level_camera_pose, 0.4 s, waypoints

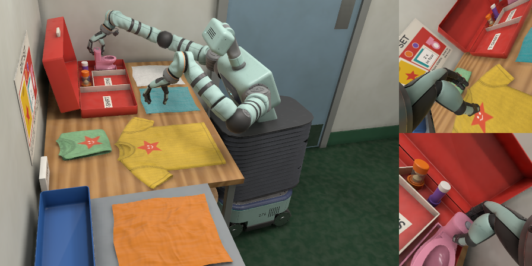R -479 779 1902, 0 100 0, -96 0 -27, 30, tips 12 16 105, 17 58 105, 3 59 105. L -112 718 1312, 0 100 0, 100 0 -8, 45, tips 13 -11 105, 18 -68 105, 4 -69 105. Base. Camera 1671, 4 55 84, 100 -7 0
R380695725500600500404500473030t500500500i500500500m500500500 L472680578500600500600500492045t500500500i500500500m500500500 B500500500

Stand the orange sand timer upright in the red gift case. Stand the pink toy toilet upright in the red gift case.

R380698725500600500404500473015t501518496i499489497m500494498 Lt500501499
